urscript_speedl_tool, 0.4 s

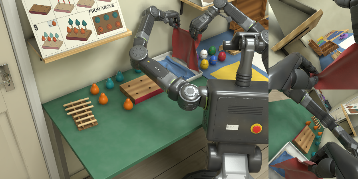R 340 828 1501, -17 96 23, -82 -1 -57, 0, tips 16 42 125, 21 53 126, 4 49 127, -12 47 121, -28 48 110. L 254 838 1659, 42 87 24, -71 48 -51, 0, tips 15 -40 123, 22 -53 126, 4 -51 125, -13 -47 122, -27 -49 109. Base. Camera 1083, 0 62 78, 100 0 0

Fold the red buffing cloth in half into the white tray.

speedl(in_tool([-0.002, -0.020, 0.045, 0.02, -0.01, -0.01]), a=5) # right
rq_move(254) # right
set_thumb([0.000, 0.000, 0.000]) # right
set_index([0.000, 0.000, 0.000]) # right
set_middle([0.000, 0.000, 0.000]) # right
set_ring([0.000, 0.000, 0.000]) # right
set_little([0.000, 0.000, 0.000]) # right
speedl(in_tool([-0.015, 0.008, 0.053, -0.01, 0.00, 0.03]), a=5) # left
rq_move(255) # left
set_thumb([0.000, 0.000, 0.000]) # left
set_index([0.000, 0.000, 0.000]) # left
set_middle([0.000, 0.000, 0.000]) # left
set_ring([0.000, 0.000, 0.000]) # left
set_little([0.000, 0.000, 0.000]) # left
set_base([0.000, 0.000, 0.000])
